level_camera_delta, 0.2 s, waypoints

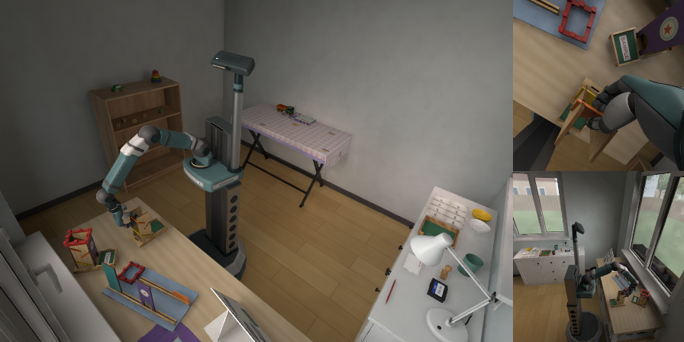R -566 1120 1090, 57 58 58, -41 81 -41, 25, tips 16 27 124, 22 67 126, 4 66 125. Base. Camera 1284, 5 56 82, 100 -8 0

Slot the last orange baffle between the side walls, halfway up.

R493491489500500500499t500499500i500500500m500500500 B500500500
